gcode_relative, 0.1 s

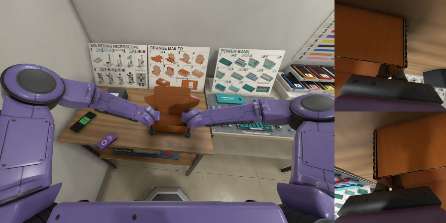R 546 -127 854, 63 -4 -78, 7 100 1, 13. L 560 82 852, 61 -4 -79, 7 100 1, 13. Base. Head 0 52. Camera 125 0 1437, 62 0 -78, 0 -100 0

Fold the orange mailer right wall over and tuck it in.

T1 G91 G1 X-1.6 Y4.0 Z0.0 A0.2 B0.0 C1.0 S0.4
T2 G91 G1 X-4.8 Y4.1 Z0.0 A0.0 B0.0 C1.1 S0.2
